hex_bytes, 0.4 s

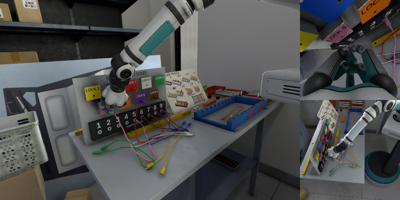R -191 224 668, -38 79 48, 49 61 -62, 24, tips 0 16 123, 11 -1 146, -15 -20 76, 12 -15 98, -12 -1 146. Base. Camera 386, -2 27 96, 100 7 0

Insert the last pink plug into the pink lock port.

8017F180A800800800CE4800800800800800800800800800800800800800800800800800800
